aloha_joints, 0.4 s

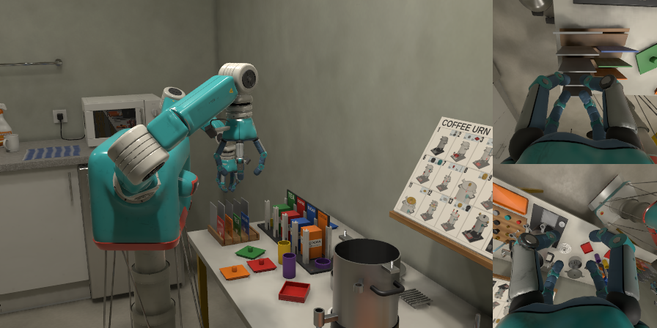R joints 110 99 -69 111 125 -114 -45, 312 -392 478, 0 0 -100, 0 100 0, 60, tips 0 -37 123, 36 0 123, 0 36 123, -36 0 123. L joints 67 118 -86 140 -88 64 13, 241 446 184, -1 1 -100, 92 -39 -1, 24, tips 0 19 123, 19 0 123, 0 -19 123, -18 0 123. Torso joints 452. Base. Camera 336 -1559 784, -1 97 -24, 100 0 -2
[1.164, 2.066, -1.498, 2.448, -1.542, 1.109, 0.228, 0.19, 0.000, 0.019, 0.123, 0.019, 0.000, 0.123, 0.000, -0.019, 0.123, -0.018, 0.000, 0.123, 1.926, 1.720, -1.202, 1.940, 2.179, -1.991, -0.791, 0.47, 0.000, -0.037, 0.123, 0.036, 0.000, 0.123, 0.000, 0.036, 0.123, -0.036, 0.000, 0.123, 0.452, 0.000, 0.000, 0.000]

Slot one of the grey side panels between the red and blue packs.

[1.114, 1.981, -1.528, 2.405, -1.599, 1.066, 0.265, 0.19, 0.000, 0.019, 0.123, 0.019, 0.000, 0.124, 0.000, -0.019, 0.124, -0.019, 0.000, 0.123, 1.926, 1.720, -1.202, 1.940, 2.179, -1.991, -0.791, 0.47, 0.000, -0.037, 0.124, 0.037, 0.000, 0.123, 0.000, 0.037, 0.123, -0.036, 0.000, 0.123, 0.452, 0.000, 0.000, 0.000]
